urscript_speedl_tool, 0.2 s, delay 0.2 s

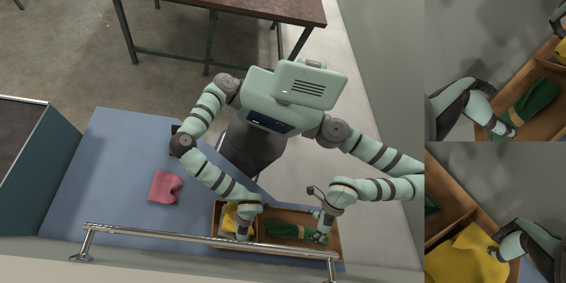R 197 813 9, 1 99 11, -12 11 -99, 0, tips 12 35 103, 17 47 105, 3 48 104. L 454 733 28, 0 100 0, 11 0 99, 74, tips 13 4 104, 18 -82 106, 4 -83 105. Base. Camera 875, 10 90 43, 99 -11 0

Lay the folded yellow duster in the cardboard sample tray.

speedl(in_tool([0.001, 0.002, 0.000, -0.01, 0.00, 0.00]), a=5) # right
rq_move(255) # right
set_thumb([0.000, 0.000, 0.000]) # right
set_index([0.000, 0.000, 0.000]) # right
set_middle([0.000, 0.000, 0.000]) # right
speedl(in_tool([-0.001, 0.002, 0.000, 0.00, 0.00, 0.00]), a=5) # left
rq_move(20) # left
set_thumb([0.000, 0.000, 0.000]) # left
set_index([0.000, 0.000, 0.000]) # left
set_middle([0.000, 0.000, 0.000]) # left
set_base([0.000, 0.000, 0.00])
